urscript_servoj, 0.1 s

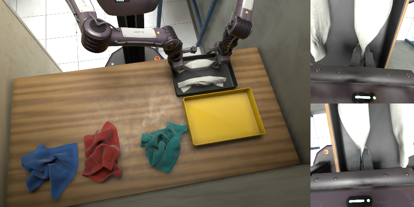R joints 91 -14 -111 88 -49 -3 102, 324 227 29, 0 34 -94, 100 0 0, 4. L joints 120 95 -138 118 -75 -11 23, 324 417 27, 0 1 -100, -100 0 0, 7. Torso joints 705. Base. Camera 838 -23 1012, -32 8 -94, 15 99 3
servoj([1.5808, -0.2397, -1.9406, 1.5384, -0.8587, -0.0574, 1.7726]) # right
rq_move(245) # right
servoj([2.1014, 1.6512, -2.4091, 2.0526, -1.3117, -0.1881, 0.3944]) # left
rq_move(239) # left
set_torso([0.705])
set_base([0.000, 0.000, 0.0000])

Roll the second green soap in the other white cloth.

servoj([1.5704, -0.2449, -1.9448, 1.5438, -0.8575, -0.0716, 1.7787]) # right
rq_move(255) # right
servoj([2.0915, 1.6719, -2.4086, 2.0603, -1.3084, -0.2032, 0.3828]) # left
rq_move(244) # left
